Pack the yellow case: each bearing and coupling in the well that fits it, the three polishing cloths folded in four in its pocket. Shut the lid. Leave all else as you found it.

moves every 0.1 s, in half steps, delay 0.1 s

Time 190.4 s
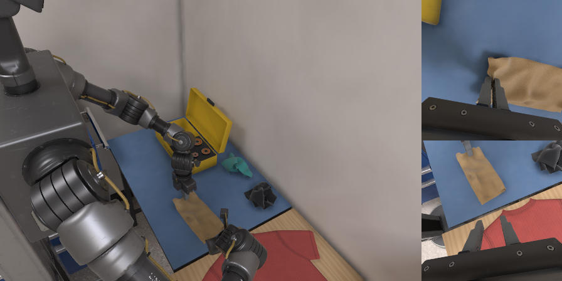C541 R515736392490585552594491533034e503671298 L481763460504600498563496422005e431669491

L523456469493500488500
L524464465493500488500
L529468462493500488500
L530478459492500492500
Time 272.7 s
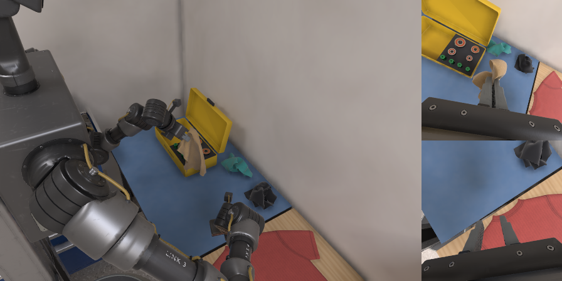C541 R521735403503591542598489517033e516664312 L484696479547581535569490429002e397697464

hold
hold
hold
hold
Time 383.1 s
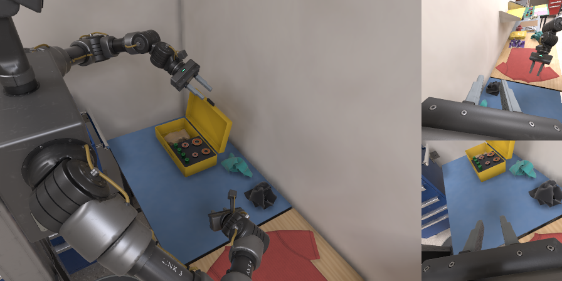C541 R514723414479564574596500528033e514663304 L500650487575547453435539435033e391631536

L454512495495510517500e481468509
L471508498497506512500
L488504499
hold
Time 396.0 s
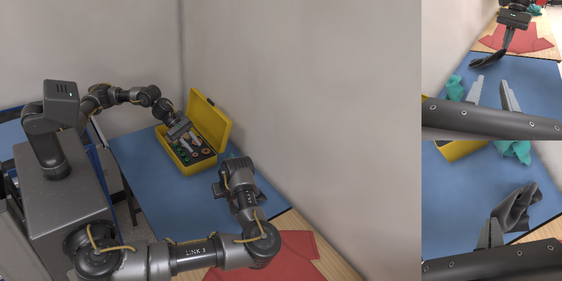C541 R522734441499591542596489525001e536676354 L492714486566553447427529438033e386685538

R500470500e500470500 L498470499e500468500
R500458500e500460500 L498460499e502460501
R500450500e500456500 L498452499e502458501
R500452500e500456500 L501452498e504458499
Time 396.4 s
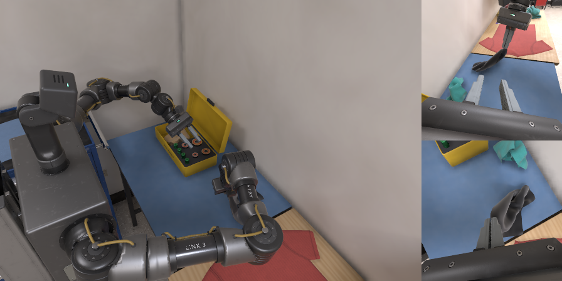C541 R522728441500591542596489525001e536671354 L492708486566553447427529438033e386680538

R500452500e500452500 L501450498e504454499
R499454498e501452498 L500452500e502452501
R499456498e501456498 L500456500e502456501
R500460500e500462500 L500460500e502460501
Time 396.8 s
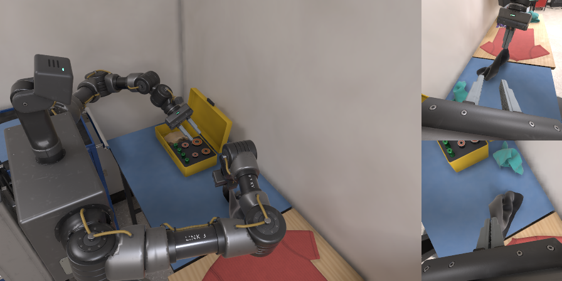C541 R522717441500591542596489525001e536659354 L492697486566553447427529438033e386669538

R500464500e500466500 L500464500e502464499
R500458500e500460500 L500458500e500460500
R500460500e501460498 L500460500e500460500
R500460500e500460500 L498460499e502460501
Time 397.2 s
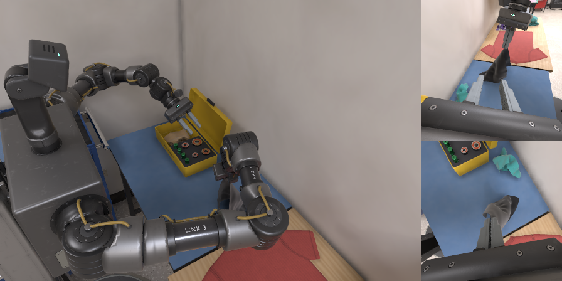C541 R523708441500591542596489525001e536651354 L492688486566553447427529438033e386661538

R498466499e500464500 L498466499e500464500
R500462500e500462500 L500462500e500462500
R500462500e501462498 L500462500e502462499
R500456500e501458498 L500456500e502456499
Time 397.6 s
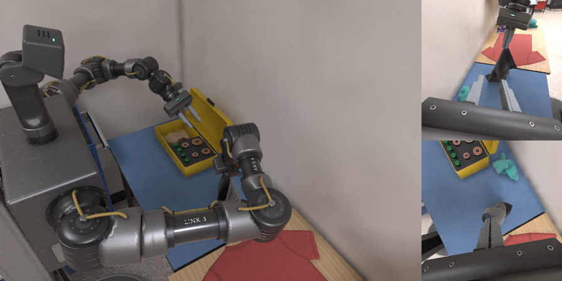C541 R522702441500591542596489525001e536646354 L492682486566553447427529438033e386655538

R499454498e501454498 L501454498e500452500
R501454498e501454498 L501454498e502454501
R500458500e500458500 L498458499e502458501
R500462500e500462500 L498462499e500462500
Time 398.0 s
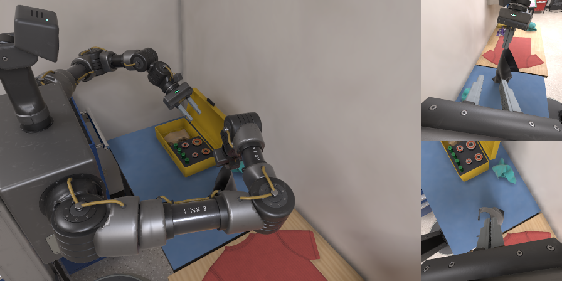C541 R522692441500591542596489525001e536634354 L492672486566553447427529438033e386644538

R500462500e500462500 L500462500e500460500
R500458500e500460500 L500460500e502460499
R500454500e500456500 L500454500e502456499
R498454499e500454500 L500454500e502454501
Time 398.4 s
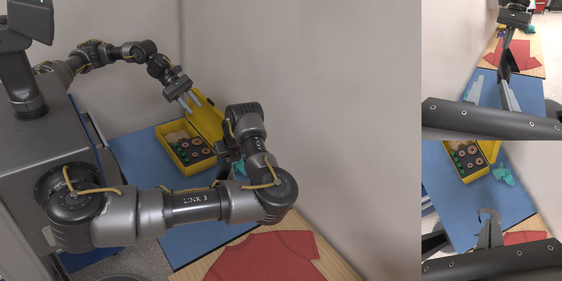C541 R522684441499591542596489525001e536628354 L492665486566553447427529438033e386638538

R498460499e500458500 L500458500e502458501
R500464500e501462498 L498462499e502462501
R500464500e501466498 L500466500e502466499
R500468500e501466498 L500470500e501466498
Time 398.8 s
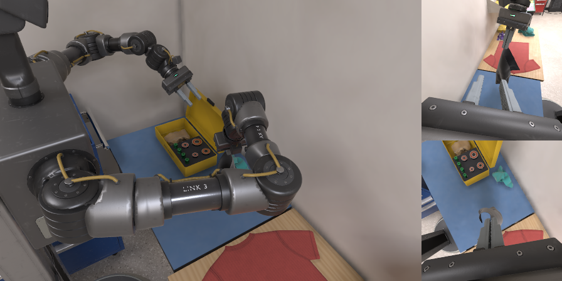C541 R522676441500591542596489525001e536620354 L492656486566553447427529438033e386629538

R500478500e501474498 L501478498e501470498
R501490498 L498488499
hold
hold
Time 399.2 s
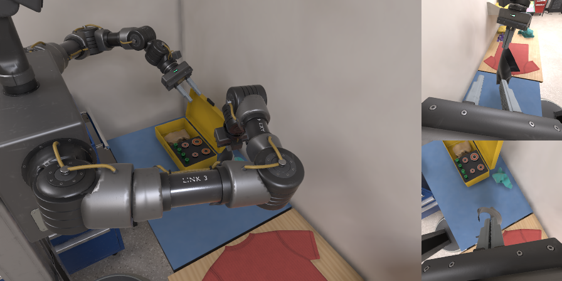C541 R522673441500591542596489525001e536615354 L492653486566553447427529438033e386624538

L502498501
hold
hold
hold
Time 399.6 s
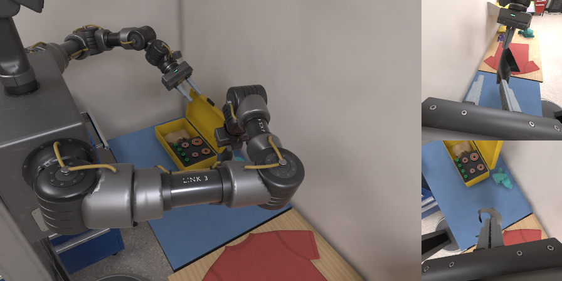C541 R522673441499591542596489525001e536615354 L492653486566553447427529438033e386624538

hold
hold
hold
hold
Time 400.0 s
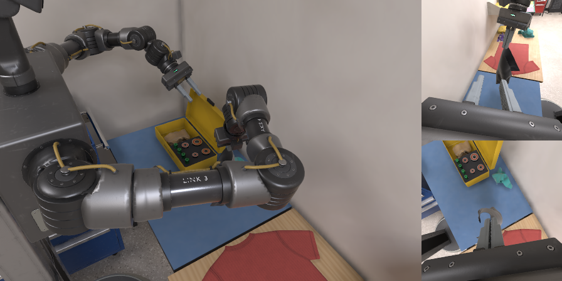C541 R522673441500591542596489525001e536615354 L492653486566553447427529438033e386624538

R500498500
hold
hold
hold
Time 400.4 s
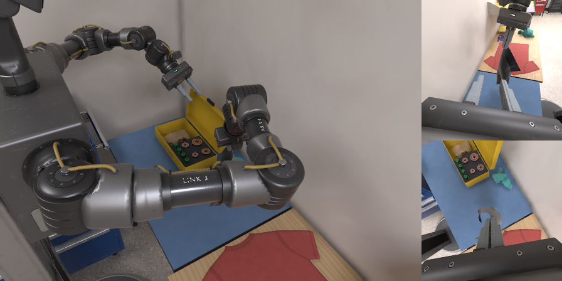C541 R522672441500591542596489525001e536615354 L492653486566553447427529438033e386624538

hold
hold
hold
hold
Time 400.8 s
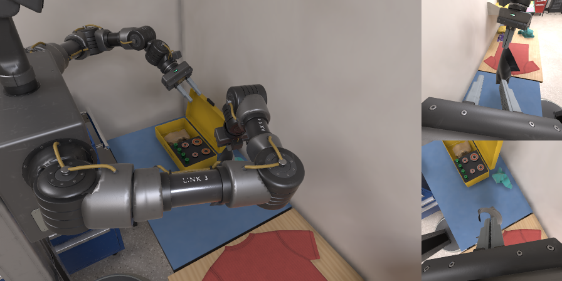C541 R522672441500591542596489525001e536615354 L492653486566553447427529438033e386624538

hold
hold
hold
hold
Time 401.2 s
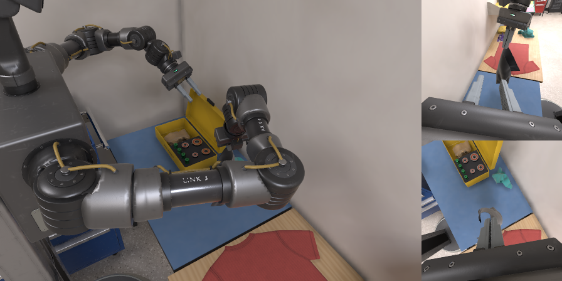C541 R522672441500591542596489525001e536615354 L492653486566553447427529438033e386624538

hold
hold
hold
hold
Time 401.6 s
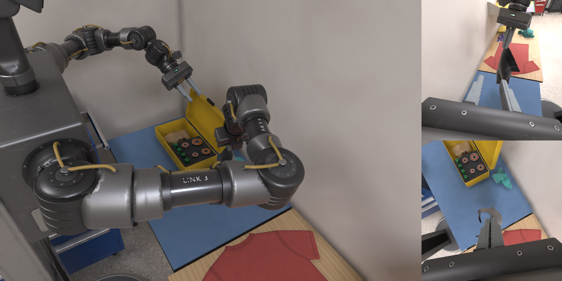C541 R522672441500591542596489525001e536615354 L492653486566553447427529438033e386624538

L499526496498500499500
L499554489496500499500
L497578487494500498500
L497584487495500496500
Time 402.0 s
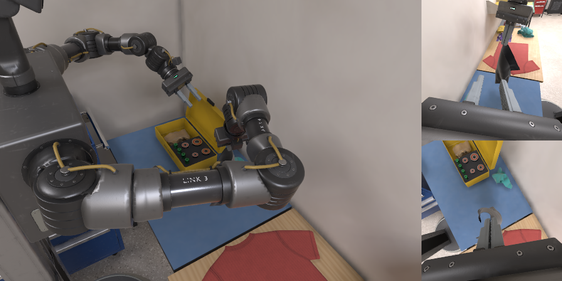C541 R522672441500591542596489525001e536615354 L492662484567551446427528438033e385629537

L498592485493500496500
L498592485493500496500
L498592485493500496500
L498592485493500494500
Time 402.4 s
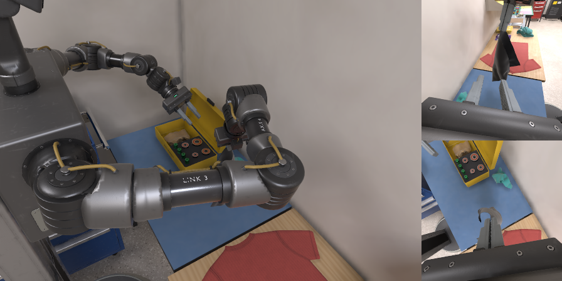C541 R522672441500591542596489525001e536615354 L491678482567547443428527437033e383638534

L498592485493500496500
L496594484495500496500e500548477
L498588485495500496500e502544478
L497586487495498496500e503546474
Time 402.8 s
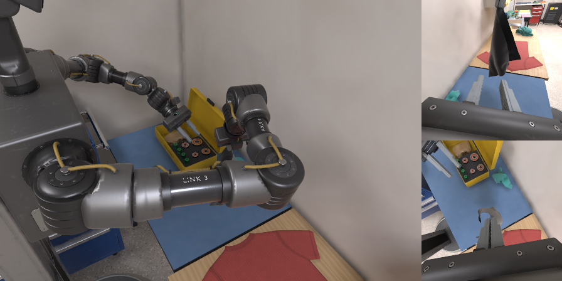C541 R522672441500591542596489525001e536614354 L491697479569543441428527436033e383649530

L497578487495498496500e505544474
L497566489495500496500
L498554491
L500540494496500499500
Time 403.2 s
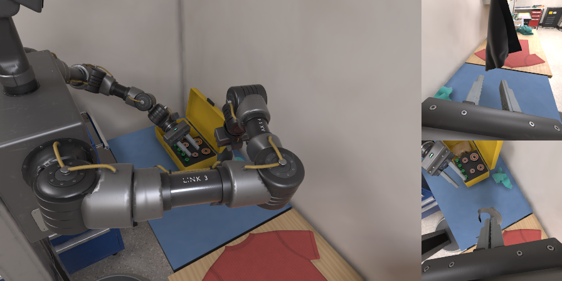C541 R522672441500591542596489525001e536614354 L491713476570538439429526435033e385659524

L501522496
hold
hold
L498500499
hold
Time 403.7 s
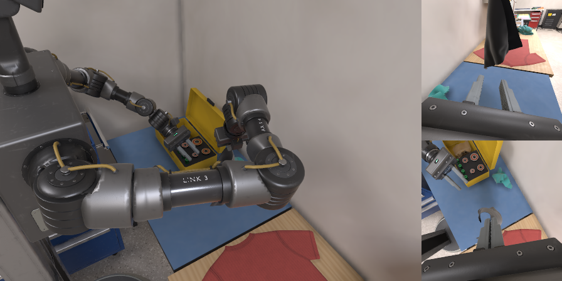C541 R522672441500591542596489525001e536614354 L491716475570537439429525434033e385661523

hold
R500500500494502498500 L497498495500496500500
R501502502490508497500e496476524 L495498488498490501500
R503502503485512496500e493458542 L493500481495486503500
R503502503483514495500e490446545 L491500479493486502500e488512497
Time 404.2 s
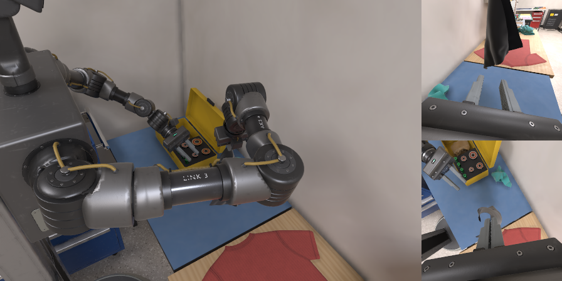C541 R523673441501592539597489523001e536613356 L490716474571538441431524432033e383661522

R503502503481514495500e486446550 L489504478493486504500e477522492
R505498504481514493500e482444551 L491498481493484504500e475518487
R506502502481514495500e480452550 L490502476493484504500
R504502501481514495500e475452551 L492500477493484502500
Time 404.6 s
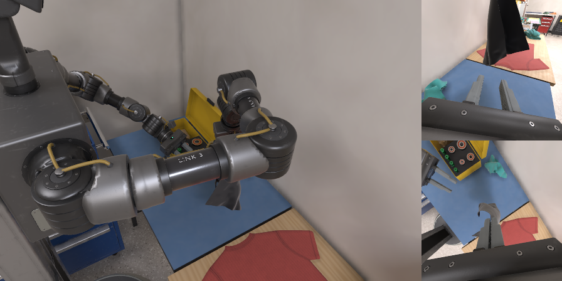C541 R524673442508596527598488515001e533602366 L488717470576537447438519424033e379665520

R504502501481514495500e471452554 L490502476493486502500
R504500501481514493500e469458554 L489502478495486503500
R505498504481514493500e467462553 L491500481495484505500
R503500503481514495500e462464556 L489500478493484504500
